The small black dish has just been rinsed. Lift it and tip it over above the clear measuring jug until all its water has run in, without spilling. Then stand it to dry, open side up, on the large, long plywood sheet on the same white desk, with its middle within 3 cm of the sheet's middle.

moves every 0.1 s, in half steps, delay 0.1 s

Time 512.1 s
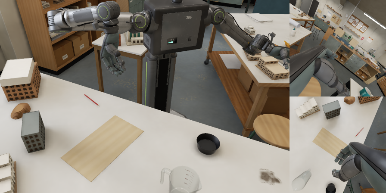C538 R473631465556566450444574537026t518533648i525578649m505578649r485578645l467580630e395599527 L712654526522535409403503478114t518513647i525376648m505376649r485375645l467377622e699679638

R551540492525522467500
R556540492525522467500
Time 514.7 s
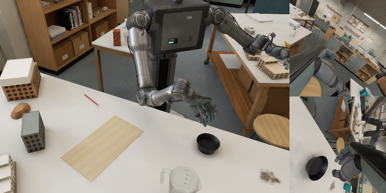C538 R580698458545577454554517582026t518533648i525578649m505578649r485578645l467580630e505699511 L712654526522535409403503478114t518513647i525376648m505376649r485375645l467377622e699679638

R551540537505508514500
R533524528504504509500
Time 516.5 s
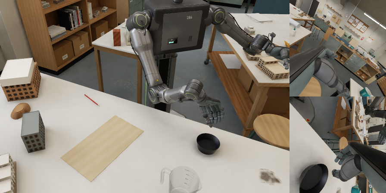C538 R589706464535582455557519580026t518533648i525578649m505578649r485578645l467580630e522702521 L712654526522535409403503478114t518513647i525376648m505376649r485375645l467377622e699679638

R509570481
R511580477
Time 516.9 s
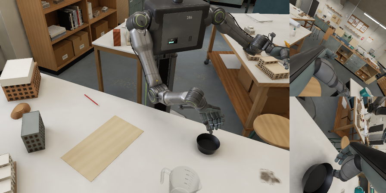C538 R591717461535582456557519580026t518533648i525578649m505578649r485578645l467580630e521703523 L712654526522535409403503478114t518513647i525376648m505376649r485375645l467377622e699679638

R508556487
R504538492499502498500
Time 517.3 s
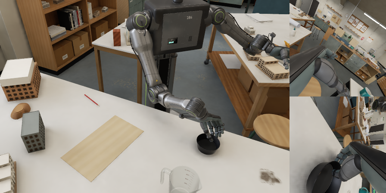C538 R593728458535582455557519580026t518533648i525578649m505578649r485578645l467580630e521704525 L712654526522535409403503478114t518513647i525376648m505376649r485375645l467377622e699679638

hold
hold
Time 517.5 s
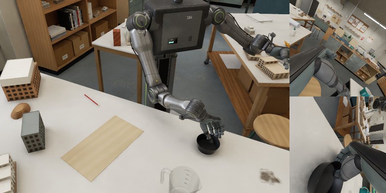C538 R593730458535582455557519580026t518533648i525577649m505578649r485578645l467580630e521705525 L712654526522535409403503478114t518513647i525376648m505376649r485375645l467377622e699679638

Ri500501500
hold
Rt500503500i500499501m500498500r500498500l500498500
R497500500t500506500i500497501m500494500r500495500l500495500
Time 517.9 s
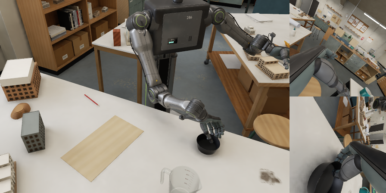C538 R593730458535582455557519580026t518533648i525577649m505578649r485578645l467580630e521705525 L712654526522535409403503478114t518513647i525376648m505376649r485375645l467377622e699679638

Ri500496500r500495500l500494500
Rt500505500i500494500m500494500r500495500l500494500
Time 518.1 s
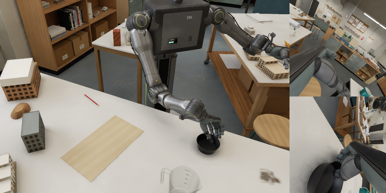C538 R593730458535582455557519580021t518536648i525576650m505575649r485576645l467578630e521705525 L712654526522535409403503478114t518513647i525376648m505376649r485375645l467377622e699679638

Rt500505500i500494500m500494500r500495500l501494500
Rt500505500i500495500m500494500r500495500l501494500
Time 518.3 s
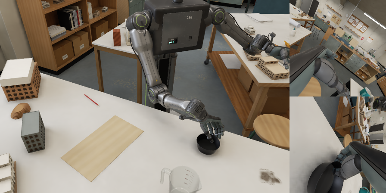C538 R593730458535582455558519580014t518539648i525572649m505572649r485573645l467574630e521705525 L712654526522535409403503478114t518513647i525376648m505376649r485375645l467377622e699679638

Rt500505500i500494500m500494500r500495500l500494500
Rt500506500i500494500m500494500r500495500l500495500
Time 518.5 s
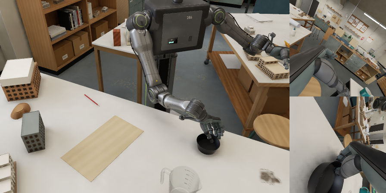C538 R593730458535582455558519580007t518542648i525568649m505567650r485569645l467570630e521705525 L712654526522535409403503478114t518513647i525376648m505376649r485375645l467377622e699679638

R498498501t500506500i500494500m500495500r500495500l500496500
Rt500506498i500496498m500499499r500493500l500495500
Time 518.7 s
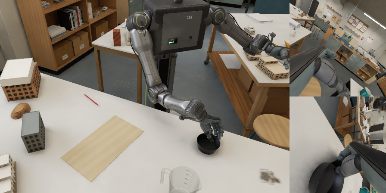C538 R593730458535582455558519580001t518545649i525565650m505564650r485566645l467566630e521705525 L712654526522535409403503478114t518513647i525376648m505376649r485375645l467377622e699679638

Rt502516493i499491495m500497497
Rt503526488i499486493m500495496
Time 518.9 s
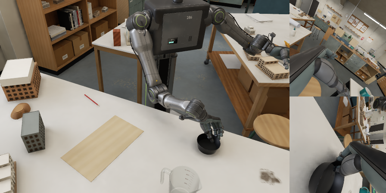C538 R593730458535582455558519580000t518546649i525564650m505562650r485562645l467564630e521705525 L712654526522535409403503478114t518513647i525376648m505376649r485375645l467377622e699679638

Rt503528487i499485493m501492496
R498490501t503526489r501495498
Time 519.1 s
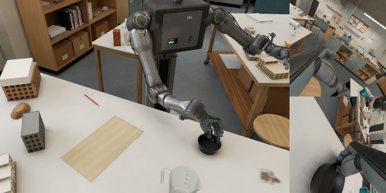C538 R593730458535582455558519580000t518548647i525564649m504563649r485560645l467562630e521705525 L712654526522535409403503478114t518513647i525376648m505376649r485375645l467377622e699679638

R498480501
R497462500500502500500
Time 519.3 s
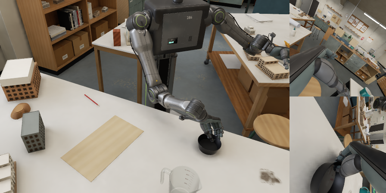C538 R593730458535582455558519580000t518549647i525564649m505563649r485559645l467561630e521705525 L712654526522535409403503478114t518513647i525376648m505376649r485375645l467377622e699679638

R496446498i498484494
R496424495500506500500
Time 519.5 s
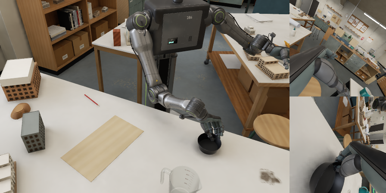C538 R593727458535582455558519579000t519548647i525564649m505562648r486557644l467561630e521704524 L712654526522535409403503478114t518513647i525376648m505376649r485375645l467377622e699679638

R496406488500510500500m500494497r500499499
R494392477500518500500
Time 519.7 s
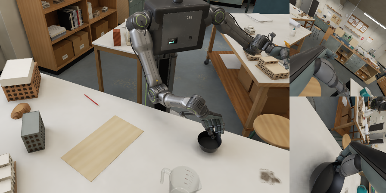C538 R593721458535582454559519579000t518548647i524565649m505562648r486556644l467561630e521703522 L712654526522535409403503478114t518513647i525376648m505376649r485375645l467377622e699679638

R489388468500524500500
R483390456500528500500
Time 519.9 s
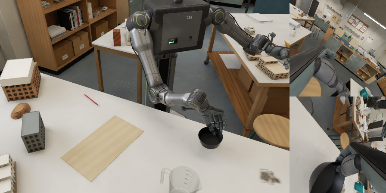C538 R593712456532582453562519576000t518548647i524564649m505561648r486557644l467561630e522700519 L712654526522535409403503478114t518513647i525376648m505376649r485375645l467377622e699679638

R479398444500532500500
R471414430500536500500
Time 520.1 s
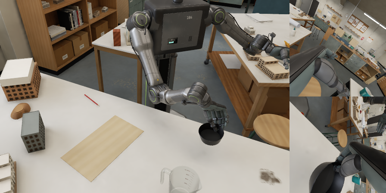C538 R591703452528582451568519570000t518548647i524564649m505561648r486557644l467561630e522696514 L712654526522535409403503478114t518513647i525376648m505376649r485375645l467377622e699679638

R466430419500536500500
R459450406498536501500
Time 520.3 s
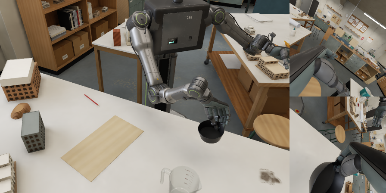C538 R589695446523582448576519563000t518548647i524564649m505561648r486557644l467561630e520692508 L712654526522535409403503478114t518513647i525376648m505376649r485375645l467377622e699679638

R456466398497536500500
R454480392499534498500
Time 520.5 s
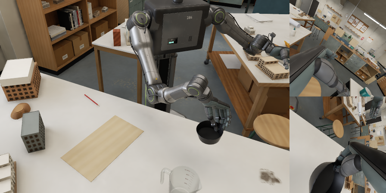C538 R586690438517583446582519554000t518548647i524564649m505561648r486557644l467561630e518688502 L712654526522535409403503478114t518513647i525376648m505376649r485375645l467377622e699679638

R453488391500532497500
R453492388502532496500
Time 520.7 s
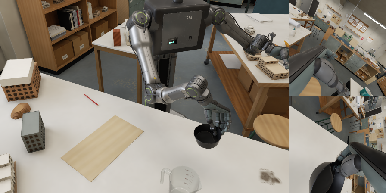C538 R582688428511583445587519545000t518548647i524564649m505561648r486557644l467561630e515683497 L712654526522535409403503478114t518513647i525376648m505376649r485375645l467377622e699679638

R456490388504534495500t502526488i500483492
R459490389505534494500m500495498
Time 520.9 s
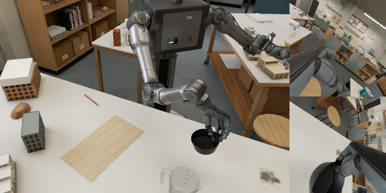C538 R577687418506583445592517536000t518548647i524564649m505561648r486557644l467561630e511679493 L712654526522535409403503478114t518513647i525376648m505376649r485375645l467377622e699679638

R460488391504534492500
R462488397504532492500
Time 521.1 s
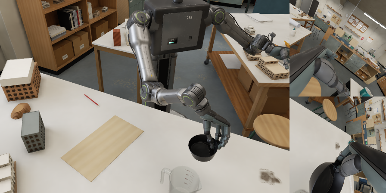C538 R574687408502584447595515527000t518548647i524564649m505562648r485557644l467561630e509673488 L712654526522535409403503478114t518513647i525376648m505376649r485375645l467377622e699679639

R465488404504528492500
R470490421504522492500i499484494r501497499
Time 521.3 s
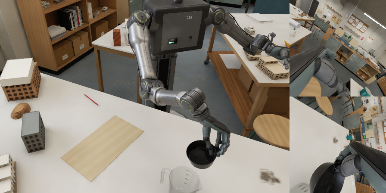C538 R571686399498586448598512517000t518548647i525564649m505562648r485557644l467561630e508667484 L712654526522535409403503478114t518513647i525376648m505376649r485375645l467377622e700679639

R474492437503516493500
R481494457501510494500
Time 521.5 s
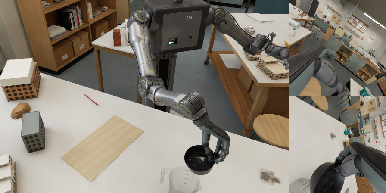C538 R568685391496587451599510510000t518548647i525564649m505562648r486557644l467561630e508661481 L712654526522535409403503478114t518513647i525376648m505376649r485375645l467377622e700679639

R488496474499506496500
R493496487
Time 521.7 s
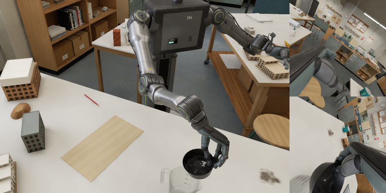C538 R566685386496587452599508506000t518548647i525564649m505562648r486557644l467561630e507657479 L712654526522535409403503478114t518513647i525376648m505376649r485375645l467377622e700679639

hold
hold
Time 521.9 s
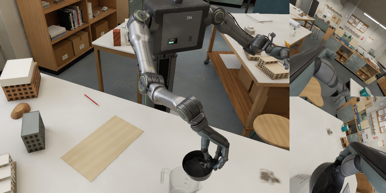C538 R566684384496587452600507505000t518548647i525564649m505562648r486556644l467561630e507656478 L712654526522535409403503478114t518513647i525376648m505376649r485375645l467377622e700679639

hold
R497498502498500501500
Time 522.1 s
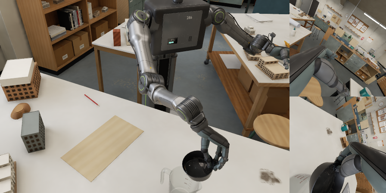C538 R566684384496587451600507505000t518548647i525564649m505562648r486556644l467561630e507656478 L712654526522535409403503478114t518513647i525376648m505376649r485375645l467377622e700679639

hold
hold
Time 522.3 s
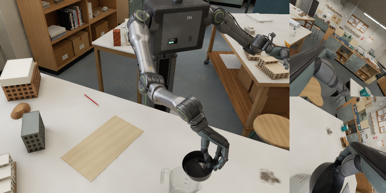C538 R565684384496587451600507505000t518548647i525564649m505562648r486556644l467561630e507656478 L712654526522535409403503478114t518513647i525376648m505376649r485375645l467377622e700679639

hold
hold
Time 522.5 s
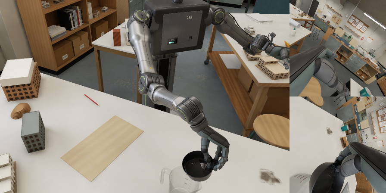C538 R566684384496587451600507505000t518548647i525564649m505562648r486556644l467561630e507656478 L712654526522535409403503478114t518513647i525376648m505376649r485375645l467377622e700679639

Rt501526489i499484493m500496499r500497498
hold
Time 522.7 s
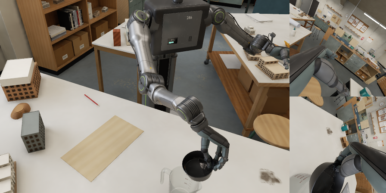C538 R566684384496587451600507505000t518548647i525564649m505562648r486556644l467561630e507656478 L712654526522535409403503478114t518513647i525376648m505376649r485375645l467377622e700679639

hold
hold
